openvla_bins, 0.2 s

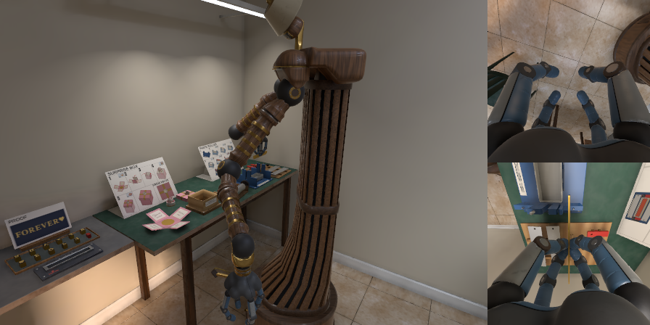R 133 -74 2370, 0 95 31, -16 -31 94, 4, tips 0 -11 178, 13 0 177, 1 12 177, -11 0 178. L -2 548 1024, 0 95 30, -44 -27 85, 59, tips 0 40 179, 39 0 179, 0 -39 179, -39 0 179. Base. Camera 826, 0 -95 -30

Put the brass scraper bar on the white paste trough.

110 137 97 128 129 128 0 128 128 128 128 128 128 128 128 128 128 128 128 128 128 128 128 128 128 77 128 128 128 128 128 128 128 128 128 128 128 128 128 128 128
